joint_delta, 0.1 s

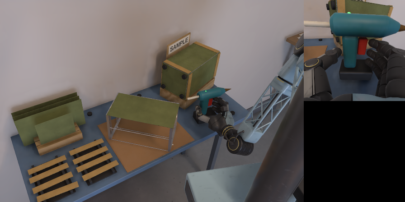R joints 38 76 20 129 143 92 -119, 683 -47 93, 98 15 -8, 15 -99 0, 68, tips 0 -47 175, 30 44 178, 0 45 178, -30 44 178. Torso joints 571. Base. Camera -243 426 986, 74 -16 -65, -19 -98 3

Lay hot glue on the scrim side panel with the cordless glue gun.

R498497502496505493503501t500500500m500500500r500500500 B500500500
